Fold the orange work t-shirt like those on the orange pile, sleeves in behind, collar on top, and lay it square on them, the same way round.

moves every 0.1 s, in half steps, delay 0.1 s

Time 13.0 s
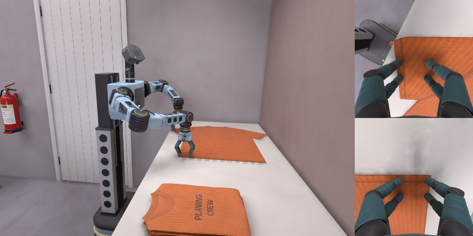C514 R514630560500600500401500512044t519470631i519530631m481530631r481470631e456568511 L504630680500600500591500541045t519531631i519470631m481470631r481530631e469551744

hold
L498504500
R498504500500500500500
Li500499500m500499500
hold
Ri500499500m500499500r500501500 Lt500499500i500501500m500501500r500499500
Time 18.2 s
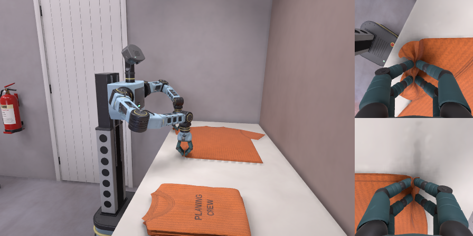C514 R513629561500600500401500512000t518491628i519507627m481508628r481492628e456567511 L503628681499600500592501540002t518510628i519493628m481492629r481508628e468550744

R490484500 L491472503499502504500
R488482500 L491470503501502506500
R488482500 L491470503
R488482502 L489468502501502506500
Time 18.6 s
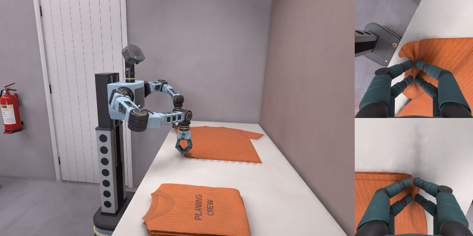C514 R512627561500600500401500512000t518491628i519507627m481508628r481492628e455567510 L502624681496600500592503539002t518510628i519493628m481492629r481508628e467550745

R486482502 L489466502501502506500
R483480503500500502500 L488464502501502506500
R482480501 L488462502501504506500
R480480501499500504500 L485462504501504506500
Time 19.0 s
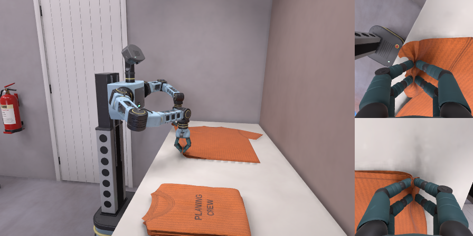C514 R510624561500600500401500512000t518491628i519507627m481508628r481492628e454565509 L501618681493600501592506538002t518510628i519493628m481492629r481508628e466549745

R477480502 L485460504501506508500
R473478504501500504500 L485460504
R471478503 L485460504501506508500
R469478503501500504500 L483458503501506508500
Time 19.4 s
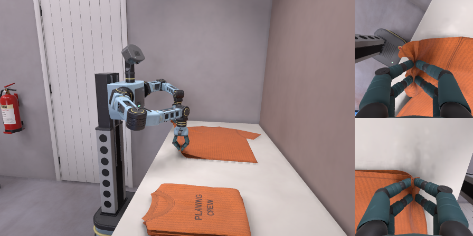C514 R507621561498600500401498512000t518491628i519507627m481508628r481492628e453565508 L499613682490599501593509536002t518510628i519493628m481492629r481508628e465549746

R467480503 L481458503501506508500
R465480504501500504500 L481456503501506508500
R465480504501500504500 L481458503501506508500
R465478504 L481458503501506508500
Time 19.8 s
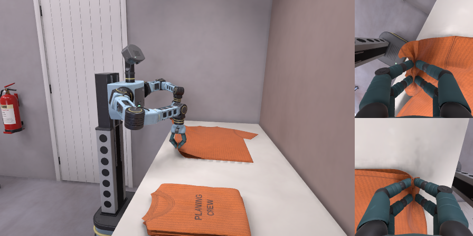C514 R502617562496600500401496512000t518491628i519507628m481508628r481492628e450563507 L496606682485599502593513533002t518510628i519493628m481492629r481508628e464548746

R465478504499500504500 L481458503499506508500
R465478504499500504500 L481458503501506508500
R467480505499500504500 L483460503
R467480503501500506500 L483462503501504508500
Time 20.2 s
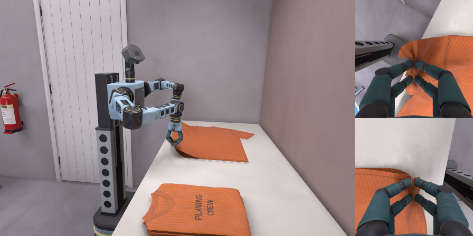C514 R498615563495600500401495512000t518491628i519507628m481508628r481492628e449562506 L494600683482598502594516531002t519510628i519493628m481492629r481508628e463547746

R469480503 L483462503501504508500
R471480503501500506500 L485464504499506508500
R473480504 L485464504499506506500
R473482502501500506500 L485466504499506506500
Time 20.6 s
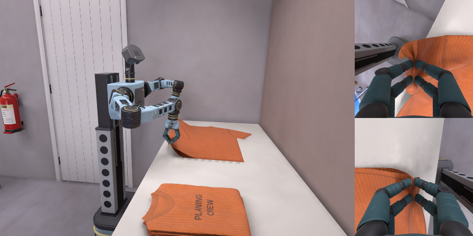C514 R493612563492600501401492512000t518491628i519507628m481508628r481492628e447561505 L492595683478598503594520529001t519510628i519493628m481492629r481508628e463546746

R473482502 L486468502499504506500
R475484502 L486468502501504506500
R475484504501500504500 L486470502501504506500
R477484502501500504500 L488472502501504506500
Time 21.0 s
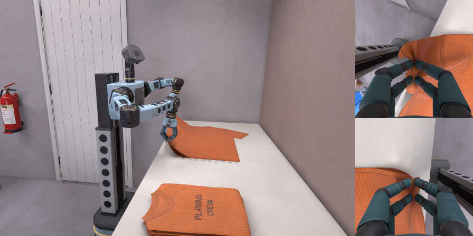C514 R489609564490599501401490512000t518491628i519507628m481508628r481492628e446560504 L490589684475597503594523526001t519510628i519492628m481492629r481508628e463545746

R479486503 L488474502499504506500
R479486503499500504500 L489476502
R481488503499500504500 L489478502499504504500
R484488501 L489480502
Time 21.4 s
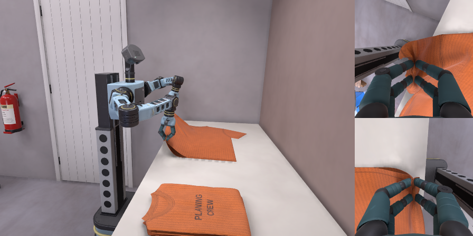C514 R486607564488599502401488512000t518491628i519507628m481508628r481492628e445560503 L488586684473596503594526524001t519510628i519492628m481492629r481508628e463545746

R486490502501500504500 L492482501499502504500
L494488501
hold
Lm500535474
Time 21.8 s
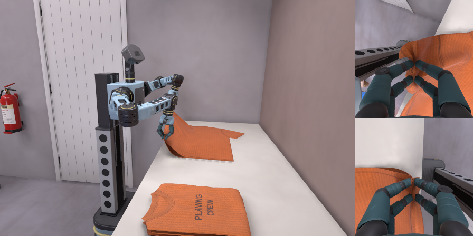C514 R484605564486599502402486512000t518491628i519507628m481508628r481492628e445559503 L487583684471596503593527523001t519510628i519492628m481492629r481508628e463544746

R496498499
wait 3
R498504500 L498502500500502500500
R498508500500500502500 L500506500498504500500
R498514500499500504500 L502510500498506502500
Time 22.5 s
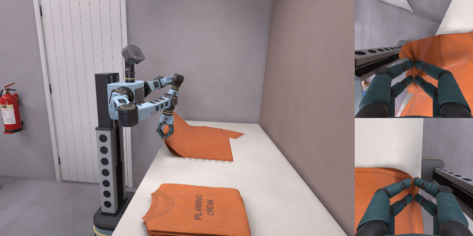C514 R484605564486599502402485512000t518491628i519507628m481508628r481492628e445559503 L487583684471596503593528522001t519510628i519492628m481492629r481508628e463544746

R500516500501500506500e508498503 L504514499
R500518500501500506500e509500506 L506516499496506501500
R500518500501500506500 L508516499496506501500
R500518500501500508500 L510518500496506501500
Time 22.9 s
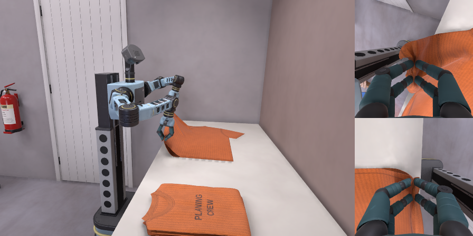C514 R484608564483598502402483512000t518491628i519507628m481508628r481492628e446559504 L488585684470595503594529519001t519510628i519492628m481492629r481508628e463545746

R498520500501500508500 L512518500496506501500
R500520500502500511500 L516518499496506501500
R500522500503500509500 L518520499493508503500
R502520500502500511500 L521520497493508503500
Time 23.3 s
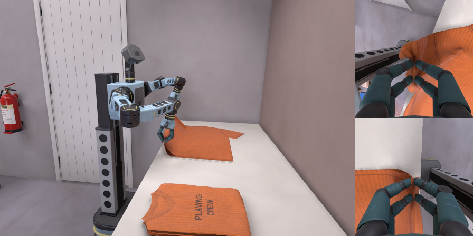C514 R484611564477597503403477512000t518491628i519507628m481508628r481492628e447561504 L491588684469595501594531515001t519510628i519492628m481492629r481508628e464545746

R502520500500500510500 L521520497493508503500
R502520500500500510500 L523520498494510501500
R502520500500500510500t500522487 L525520498494510501500e513490492
R502518500502500511500 L529520497494510501500e518490491
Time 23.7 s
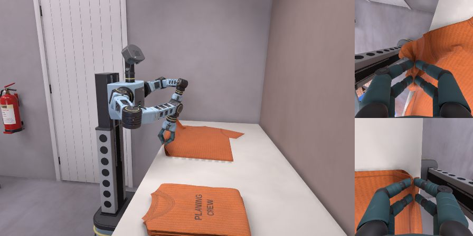C514 R484614564472596503405472512000t518491628i519507628m481508628r481492628e448562505 L494591684467594500594533510001t519510628i519492628m481492629r481508628e466545745

R502516500502500512500 L531518497493510503500
R502514498502500512500i500468476 L533518495495512503500
R504512499502500512500 L537518496497516506500
R508512499502500514500 L543516495501520506500
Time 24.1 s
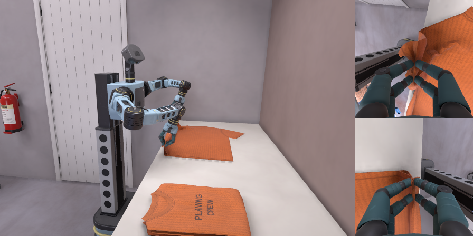C514 R485617564466594504407466512000t518491628i519507628m481508628r481492628e450564507 L499594683465594499594535504001t519510628i519492628m481492629r481508628e469544744

R512510498502502514500 L550514494501522508500
R516510499502502514500 L556514491501524508500
R521508497502502514500 L560512490501524508500
R520508499502500514500 L562512490501526508500
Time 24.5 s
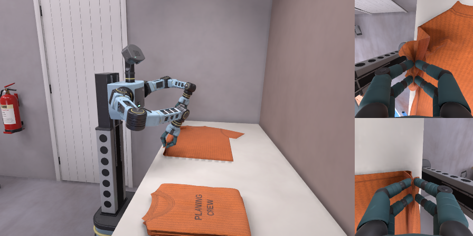C514 R487618564458591505410458512000t518491628i519507628m481508628r481492628e454565509 L508597682460592504591540492001t519509628i519492628m481492629r481508628e478542737

R523508498503500517500 L564512490501524508500
R522508500503500517500 L564514490501526508500
R523506498501502516500e531496521 L562516490503524509500
R520506499502502514500e531494521 L559518489503524509500
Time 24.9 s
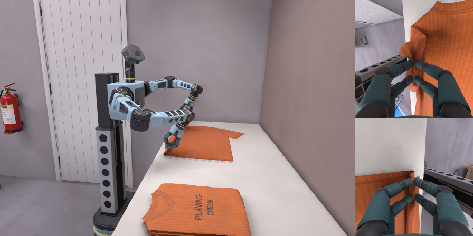C514 R491620564450586507415449511000t518491628i519507628m481508628r481492628e459567513 L518599681456589510587545480001t519509628i519492628m481492629r481508628e487541729

R519506497502502514500e531490521 L554520491503524509500
R516508499502502514500e527494521 L550524492503522509500
R516508499502502514500e529494523 L548528492503522509500
R516508499502502512500e527494523 L546532493505520507500
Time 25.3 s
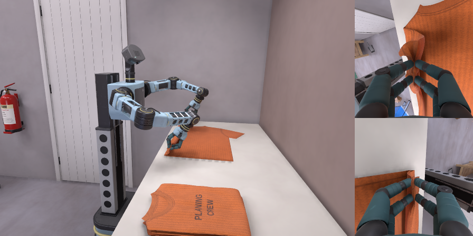C514 R493621564444582508418443512000t518491628i519507628m481508628r481492628e462566515 L525602680454587516582549472001t519509628i519492628m481492629r481508628e493542723

R516508499502500512500e525494522 L546536493505520507500
R514508498502500512500e526496525 L544538493505518507500
R512508498502500512500e526496525 L542540493505518507500
R512506498502502512500e526496525 L536540494505518509500
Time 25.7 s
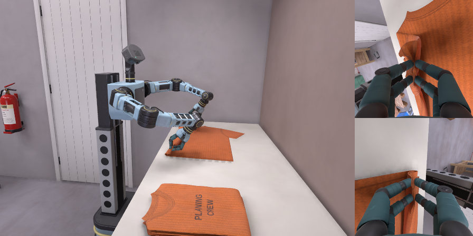C514 R496622564438578509423437511000t518491628i519507628m481508628r481492628e466565518 L533608679451584523577554465001t519509628i519492628m481492629r481508628e499544713

R511506498502502512500e524496524 L534538493503518507500
R510506500502502512500m500467476e526496527 L529536495503516507500
R508506499502500512500e524496526 L525534496503516507500
R508506499502500511500e520496524 L523532496503514505500
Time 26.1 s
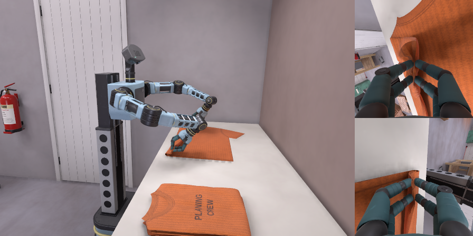C514 R498623563433573511428432512000t518491628i519507628m481508628r481492628e469564521 L538613678450582528571558460001t519509628i519492628m481492629r481508628e503548704

R506506499500500510500e518498523 L521532497503512505500
R506506499501500508500 L519530497504510503500
R506504499501500508500e518496523 L515528496503510505500
R504506501501500506500e519494521 L512526498504508503500
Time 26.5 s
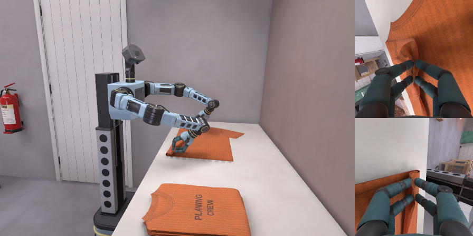C514 R499624563429569511432428511000t518491628i519507628m481508628r481492628e472563525 L542619678449579533566561456001t519509628i519492628m481492629r481508628e505553695

R504504499501500506500e519492521 L509524497504508503500
R502504500501500506500e517494521 L508522499504508503500
R502502500501500506500e517496521 L506522499504508503500
R502502500501500506500e515496521 L506520499502508502500
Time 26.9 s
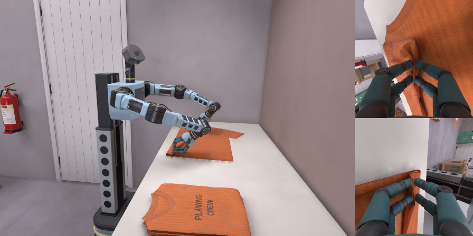C514 R500625563426567512434425511000t518491628i519508628m481508628r481492628e474562527 L544622678449578536563563455001t519509628i519492628m481492629r481508628e506556690

R502504500e513498518 L504518499502506502500
Re510498514
hold
hold
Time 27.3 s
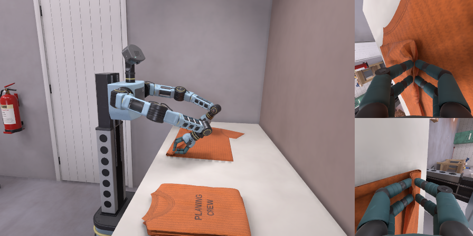C514 R501625563425565512436424510000t518491628i519508628m481508628r481492628e476561530 L545625677449577539561564454001t519509628i519492628m481492629r481508628e506559685

R498498500500500500500
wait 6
L495498503
hold
hold
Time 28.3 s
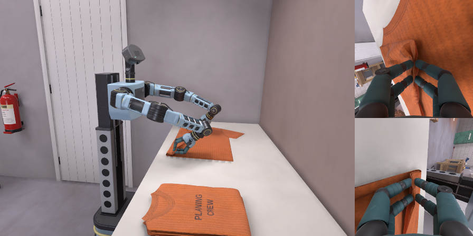C514 R501625563425565512436424510000t518491628i519508628m481508628r481492628e476561530 L545625678449577539561564454001t519509628i519492628m481492629r481508628e506559686

L496498501
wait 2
R500498500 L498498500
R504498501 L502498500
R506498499 L504498501
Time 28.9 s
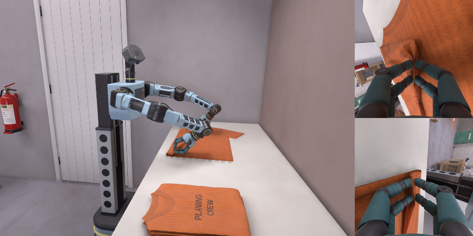C514 R501625563425565512436424510000t518491628i519508628m481508628r481492628e476561530 L545625678449577539561564454001t519509628i519492628m481492629r481508628e506559686

R510498500 L506498499498500498500
R511498498 L506498499
R508498499m500468477r500532477 L504498499m500534474
Rt500514493i500477485m500477486r500523486 L502496500t499486493i500523486m500525484r500476485
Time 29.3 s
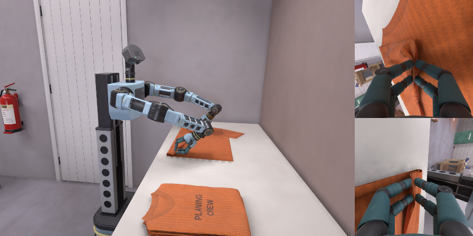C514 R503625563425565512436424510000t518491628i519508628m481508628r481492628e477562531 L546625677449577538562563453001t519509628i519492628m481492629r481508628e506559684

R502496500t500498500i500497498m500497498r500503498 Lt499501500i500503498m500504497r500497498
Rt500487503i500513502m500513503r500487503 Lt499512503i500487503m500487502r500513503
Rt500485503i500517503m500516503r500484503 Lt499514503i500483503m500484502r500516503
Rt501487503i500516503m500516503r500484503 Lt500512502i500484503m500484503r500516503
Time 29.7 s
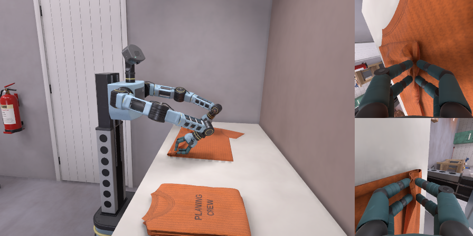C514 R503625563425565512436424510013t518484629i519513629m481513629r481487629e477562532 L547625677450577538562563453013t519516630i519487629m481487629r481513630e506560682

Rt500495501i500508501m500508501r500492501 Lt500505501i500492501m500492501r500508501
Rt500500501i500502500m500502500r500498500 Lt500501500i500498500m500498500r500502500
Rt500501500
Rr500501500
L496496501
R496496499
L496494501
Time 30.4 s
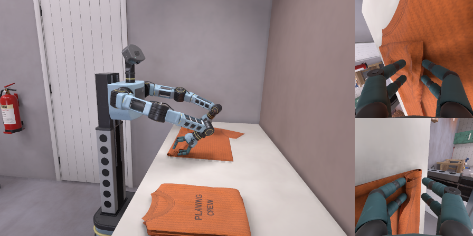C514 R504625563425565512436424510031t519477631i519524631m481524631r481477631e477562532 L547625677450577538562563453031t518523631i519477631m481477631r481523631e506560682

R498494500
R498494502r500499500 L496494501498500498500m500499500
R504490501501500496500 L500490498497500495500
R510484500499500492500t500499500i500501500m500501500 L505484497493500493500t500501500i500499500r500501500
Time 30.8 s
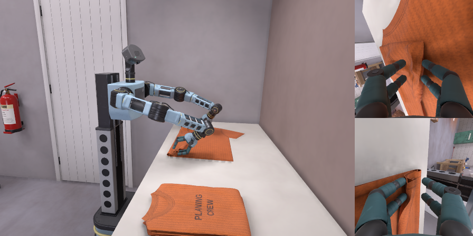C514 R503624563425565512436424510031t519477631i519524631m481524631r481477631e477561532 L547624677450578538562563453031t518523631i519477631m481477631r481523631e506559683

R519478497498500486500 L509476493492500488500
R525472498497500483500t500498500i500502500m500502500r500498500 L513472492488500486500t500502500i500498500m500498500r500502500
R531466497495500479500 L518466489487500482500
R535462496496500475500t500498500i500503500m500502500r500497500 L520462487483500479500t500502500i500497500m500497500r500503500
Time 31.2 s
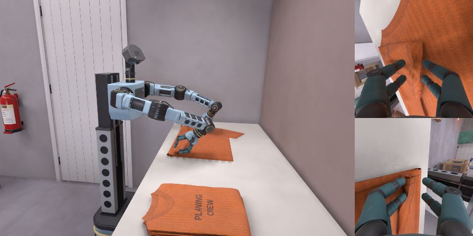C514 R507621562429570511431428511033t519475631i519525631m481525631r481475631e477558531 L549621676455582535565557450034t518525631i519475631m481475631r481525631e506555688

R539460494494500473500t500498500i500502500m500502500 L523460486484500477500t500502500r500502500
R541458495495500471500t500497500i500503500m500503500r500498500 L525458484482500477500t500503500i500497500m500498500r500503500
R541458495495500471500t500498500i500502500m500502500 L525458484482500477500t500502500r500502500
R539458496497500471500t500498500i500502500m500502500r500498500 L525458486481500479500t500502500i500498500m500498500r500502500
